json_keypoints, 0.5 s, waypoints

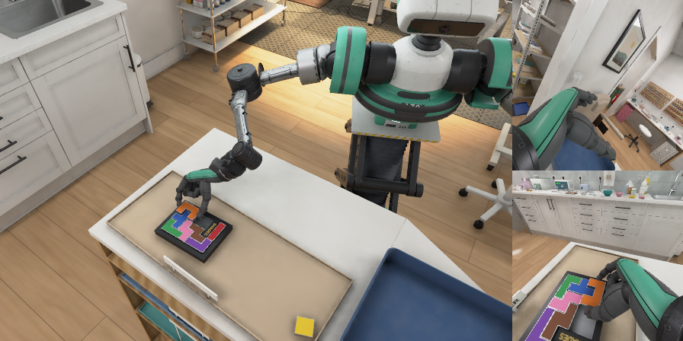R 485 -578 42, 53 -24 -82, -40 -92 1, 38, tips 15 10 125, 15 80 126, 6 45 66, -10 41 59, -22 41 54. L 517 129 429, 69 -67 -27, -72 -68 -14, 96, tips 15 12 123, 21 -106 124, 4 -106 125, -13 -107 122, -28 -104 102. Base. Camera 1082 -292 836, -69 -12 -71, -17 99 0
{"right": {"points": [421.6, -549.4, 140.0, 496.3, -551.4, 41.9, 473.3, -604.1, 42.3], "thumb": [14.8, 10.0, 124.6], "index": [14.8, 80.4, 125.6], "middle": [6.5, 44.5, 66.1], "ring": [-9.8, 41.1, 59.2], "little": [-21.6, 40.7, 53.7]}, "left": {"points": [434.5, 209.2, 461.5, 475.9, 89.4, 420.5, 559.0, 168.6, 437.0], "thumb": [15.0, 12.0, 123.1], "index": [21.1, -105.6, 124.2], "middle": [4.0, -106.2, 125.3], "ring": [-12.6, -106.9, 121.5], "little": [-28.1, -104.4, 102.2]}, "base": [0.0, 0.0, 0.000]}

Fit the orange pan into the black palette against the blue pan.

{"right": {"points": [421.0, -549.4, 135.5, 492.7, -558.6, 37.5, 475.9, -597.1, 37.8], "thumb": [15.2, 15.5, 124.5], "index": [15.2, 75.7, 125.4], "middle": [6.5, 44.6, 66.0], "ring": [-9.9, 41.1, 59.5], "little": [-20.9, 39.9, 54.5]}, "left": {"points": [434.3, 209.2, 461.5, 475.7, 89.3, 420.6, 558.9, 168.5, 437.1]}, "base": [-0.3, -0.1, 0.000]}
